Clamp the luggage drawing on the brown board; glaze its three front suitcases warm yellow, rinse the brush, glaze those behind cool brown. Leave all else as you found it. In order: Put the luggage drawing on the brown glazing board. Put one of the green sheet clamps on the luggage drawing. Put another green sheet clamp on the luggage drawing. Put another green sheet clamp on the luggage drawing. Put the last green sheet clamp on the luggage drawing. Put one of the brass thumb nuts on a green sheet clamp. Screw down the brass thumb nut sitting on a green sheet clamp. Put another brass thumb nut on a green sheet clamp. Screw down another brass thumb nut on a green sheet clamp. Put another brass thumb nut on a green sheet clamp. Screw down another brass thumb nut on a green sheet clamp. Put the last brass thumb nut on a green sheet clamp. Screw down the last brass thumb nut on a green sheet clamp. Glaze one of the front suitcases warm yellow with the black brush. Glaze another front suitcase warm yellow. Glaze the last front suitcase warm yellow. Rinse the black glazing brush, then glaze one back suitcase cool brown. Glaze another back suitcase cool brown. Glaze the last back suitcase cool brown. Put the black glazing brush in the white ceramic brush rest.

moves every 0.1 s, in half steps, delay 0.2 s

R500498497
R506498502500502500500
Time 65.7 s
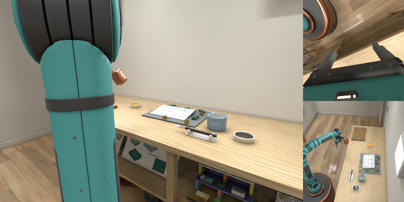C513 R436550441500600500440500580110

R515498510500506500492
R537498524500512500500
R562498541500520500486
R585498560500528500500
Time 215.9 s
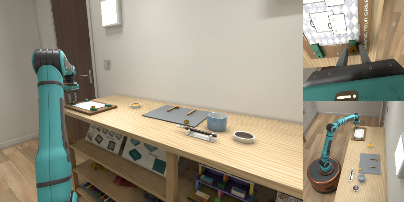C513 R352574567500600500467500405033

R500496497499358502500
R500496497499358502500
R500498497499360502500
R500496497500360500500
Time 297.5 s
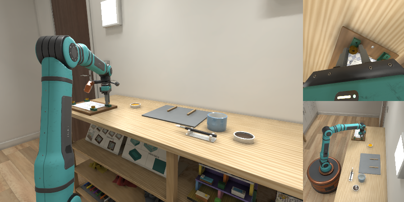C513 R423574549500600500523500403034

R498498499500360500500
R498498499500366500500
R498496499500404500500
R500496497
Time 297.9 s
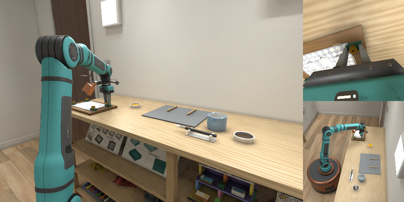C513 R423574549500600501586500449034

hold
R500496497498496499467
hold
hold
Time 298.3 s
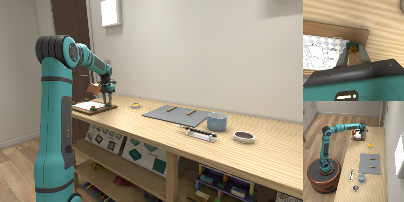C513 R423574549500600500595500470025

hold
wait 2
R500498497500546500500
R500498497500592500500
R500498497500628500500
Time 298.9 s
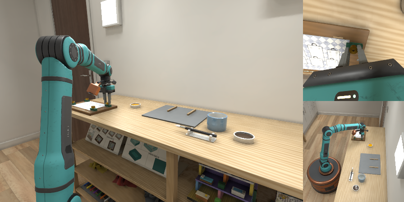C513 R423574549500600500595500470024

R500498497501638498500
R500498497501640498500
R500498497501640498500
R500498497500642500500
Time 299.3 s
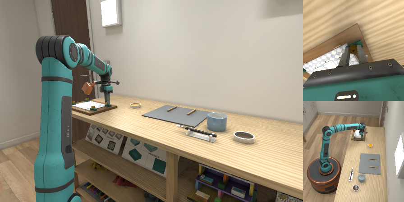C513 R423574549500600500544500410024

R500498497500642500500
R500498497500642500500
R500498497500640500500
R500498497500640500500
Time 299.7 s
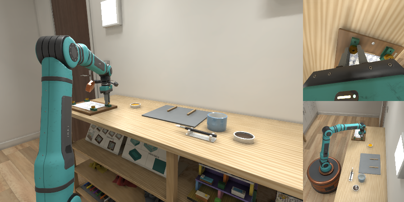C513 R423574549500600500474500404024

R500498497500640500500
R500498497500642500500
R501498496500642500500
R501498496500642500500
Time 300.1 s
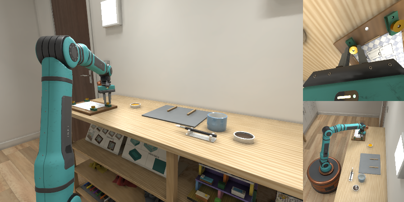C513 R423574549500600500407500463024

R500498497500640500500
R500498497498640499500
R500498497498640499500
R500498497498642499500
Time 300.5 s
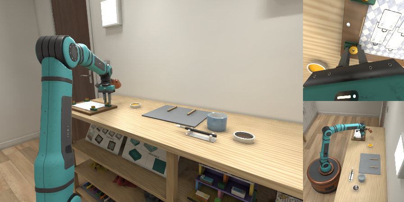C513 R423574549500600500410499543024

R500498497498642499500
R500498497498642499500
R500498497498640499500
R500498497498640499500
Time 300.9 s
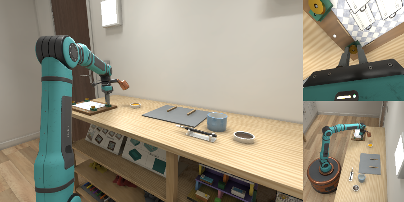C513 R423574549500600500470500595024

R500498497500640500500
R500498497500642500500
R500498497500642500500
R500498497500642500500
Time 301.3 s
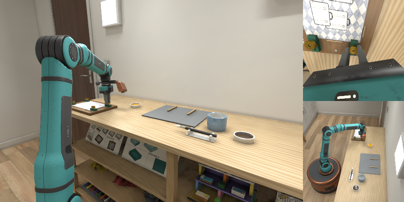C513 R423574549500600501540500592024

R500498497500632500510
R500498497500594500500
R500496497500550500500
R500496497
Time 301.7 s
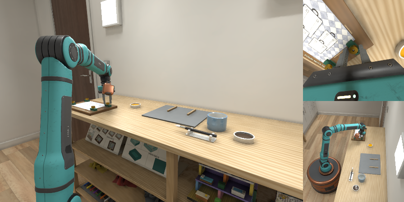C513 R423574549500600500596500529034

R500496497499496502500
R500498497499456502500
R500498497500412500500
R500496497500378500500
